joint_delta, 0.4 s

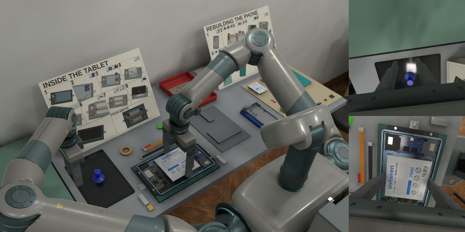R joints 116 10 -108 114 -71 69 6, 460 36 40, 0 -1 -100, -100 0 0, 119. L joints 124 54 -123 103 -73 82 -48, 581 374 69, -1 0 -100, 100 0 -1, 50. Torso joints 500. Camera -208 574 1022, 59 -46 -66, -59 -81 3

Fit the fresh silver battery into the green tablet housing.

R494498496502490493505490
